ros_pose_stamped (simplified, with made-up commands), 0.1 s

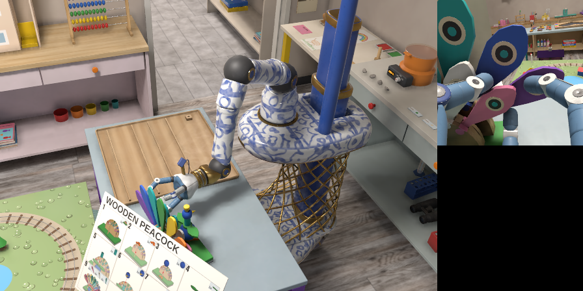R 639 321 114, 96 29 -2, 21 -75 -62, 41, tips 0 -29 147, 21 13 145, -27 16 147. Base. Camera 835 1339 1140, -29 -73 -62, -94 35 2
pose: {position: {x: 0.6386, y: 0.3208, z: 0.1135}, orientation: {x: -0.702, y: 0.135, z: -0.620, w: 0.323}}
gripper: {position: 0.0413}
thumb: {thumb_x: 0.0000, thumb_y: -0.0295, thumb_z: 0.1467}
index: {index_x: 0.0214, index_y: 0.0132, index_z: 0.1451}
middle: {middle_x: -0.0268, middle_y: 0.0161, middle_z: 0.1468}
base: {forward: 0.0000, left: 0.0000, turn_left: 0.000}

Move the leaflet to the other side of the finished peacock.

gripper: {position: 0.0443}
thumb: {thumb_x: 0.0000, thumb_y: -0.0296, thumb_z: 0.1466}
index: {index_x: 0.0248, index_y: 0.0148, index_z: 0.1459}
middle: {middle_x: -0.0274, middle_y: 0.0162, middle_z: 0.1468}
